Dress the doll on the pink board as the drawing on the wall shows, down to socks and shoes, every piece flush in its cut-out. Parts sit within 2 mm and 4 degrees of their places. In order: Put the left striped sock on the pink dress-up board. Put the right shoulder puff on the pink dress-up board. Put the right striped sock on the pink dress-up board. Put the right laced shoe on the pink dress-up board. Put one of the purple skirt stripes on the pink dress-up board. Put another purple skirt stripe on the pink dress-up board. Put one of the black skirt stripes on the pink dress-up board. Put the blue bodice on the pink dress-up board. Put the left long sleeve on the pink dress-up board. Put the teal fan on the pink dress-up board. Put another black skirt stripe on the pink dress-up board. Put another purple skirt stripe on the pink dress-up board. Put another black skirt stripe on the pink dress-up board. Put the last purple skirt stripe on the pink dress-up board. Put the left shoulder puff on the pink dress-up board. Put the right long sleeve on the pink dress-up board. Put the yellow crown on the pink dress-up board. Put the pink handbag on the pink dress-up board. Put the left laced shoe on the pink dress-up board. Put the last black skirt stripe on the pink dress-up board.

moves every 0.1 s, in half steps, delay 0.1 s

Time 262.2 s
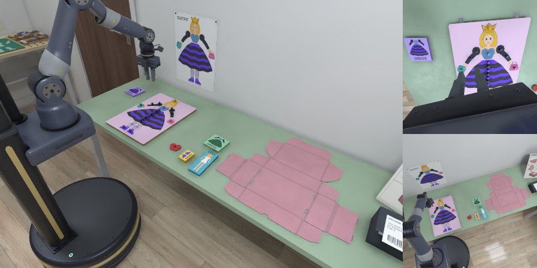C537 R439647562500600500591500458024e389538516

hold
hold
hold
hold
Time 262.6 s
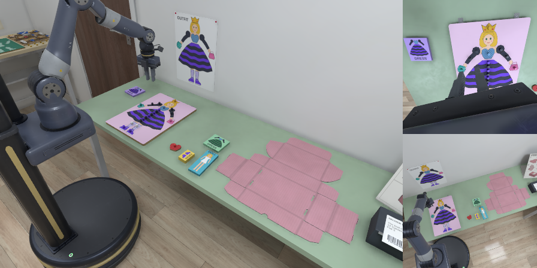C537 R439647562500600500591500458024e389538516

hold
hold
hold
hold
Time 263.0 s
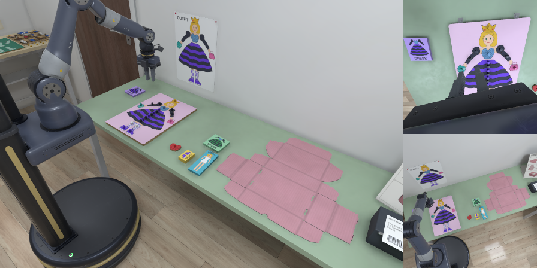C537 R439647562500600500591500458024e389538516

done
